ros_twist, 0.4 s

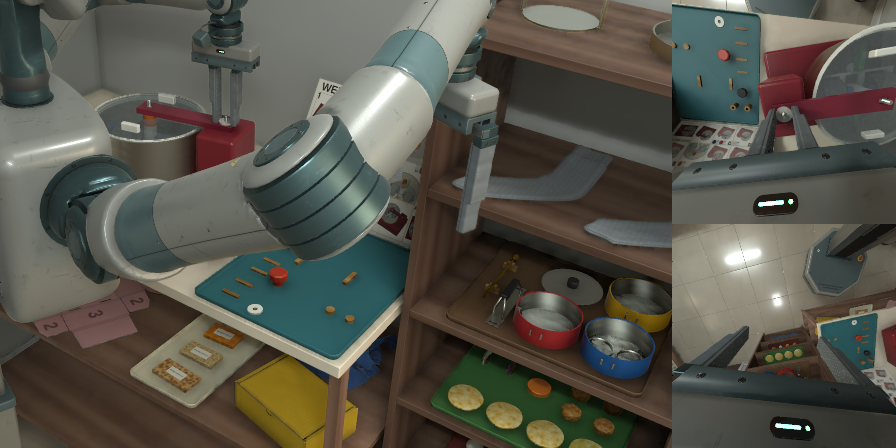R 401 -451 496, 0 0 -100, 0 100 0, 128. L 531 278 275, 0 0 -100, -57 82 0, 29. Base. Camera -260 -1080 1012, 54 66 -53, 80 -60 7

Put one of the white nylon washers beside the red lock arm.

right_twist: {linear: {x: 0.000, y: 0.000, z: 0.000}, angular: {x: 0.00, y: 0.00, z: 0.00}}
right_gripper: {position: 0.128}
left_twist: {linear: {x: -0.001, y: -0.001, z: 0.000}, angular: {x: 0.00, y: 0.00, z: 0.00}}
left_gripper: {position: 0.039}
cmd_vel: {linear: {x: 0.000, y: 0.000}, angular: {z: 0.000}}
